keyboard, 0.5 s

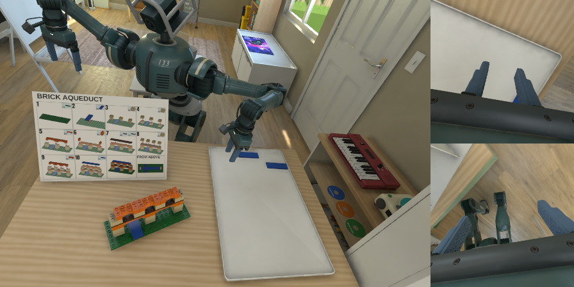R -490 451 856, 0 100 0, -90 0 43, 110. L 166 619 647, -13 99 -3, -25 0 97, 43. Base. Camera 1526, 11 66 74, 99 -17 0

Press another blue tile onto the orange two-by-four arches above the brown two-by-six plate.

L> d84 f42 w86 k1 e7 j3
